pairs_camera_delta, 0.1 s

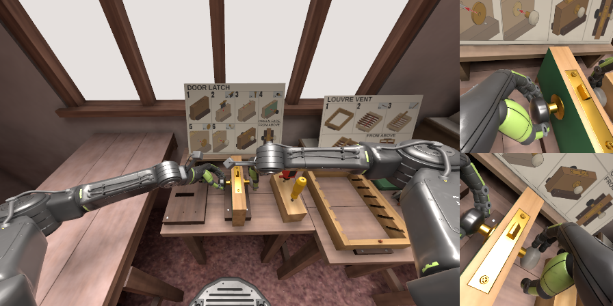R 91 104 581, 4 78 62, -1 -62 78, 55, tips 15 13 124, 24 82 125, 6 84 125, -10 40 66, -21 39 60. L -34 116 610, 71 59 37, 2 52 -86, 39, tips 14 -19 124, 24 -72 125, 7 -73 125, -10 -43 56, -22 -42 51. Base. Head 0 43. Camera 593, 0 -72 -69

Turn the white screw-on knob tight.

R: position x=+2 y=+15 z=+16 rotation rx=-0.3 ry=+0.1 rz=+0.0 grip=+1 thumb thumb_x=+0 thumb_y=-1 thumb_z=+0 index index_x=+0 index_y=+0 index_z=+0 middle middle_x=+0 middle_y=-2 middle_z=+0 ring ring_x=+0 ring_y=+0 ring_z=+0 little little_x=+0 little_y=+0 little_z=+0 | L: position x=+1 y=+1 z=+0 rotation rx=+0.1 ry=-0.3 rz=-0.3 grip=-15 thumb thumb_x=+4 thumb_y=-28 thumb_z=-8 index index_x=-2 index_y=+15 index_z=-4 middle middle_x=-1 middle_y=+14 middle_z=-5 ring ring_x=+0 ring_y=+0 ring_z=+0 little little_x=+0 little_y=+0 little_z=+0 | base forward=+0 left=+0 turn_left=+0.0
